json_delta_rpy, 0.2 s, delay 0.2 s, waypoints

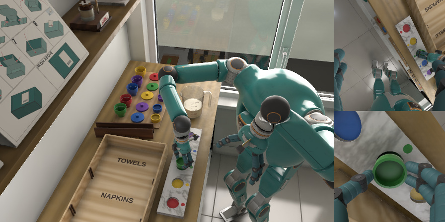R 460 -82 55, 0 0 -100, -6 100 0, 45, tips 0 -31 145, 12 31 146, -12 30 147. L 470 247 411, 21 -20 -96, 16 -96 23, 126, tips 0 75 145, 12 -74 147, -12 -74 147. Base. Camera 939 663 1170, -36 -65 -67, -86 51 -3

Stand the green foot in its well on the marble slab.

{"right": {"position": {"x": -0.8, "y": -0.3, "z": -18.9}, "rotation": {"roll": 0.4, "pitch": -0.1, "yaw": 0.0}, "grip": 0.24, "thumb": {"thumb_x": 0.0, "thumb_y": 10.8, "thumb_z": -2.8}, "index": {"index_x": 0.0, "index_y": -8.8, "index_z": -2.0}, "middle": {"middle_x": 0.0, "middle_y": -7.1, "middle_z": -1.5}}, "left": {"position": {"x": -0.2, "y": -0.2, "z": 0.3}, "rotation": {"roll": 0.1, "pitch": 0.4, "yaw": 0.0}}, "base": {"forward": 0.1, "left": 0.3, "turn_left": -0.1}}
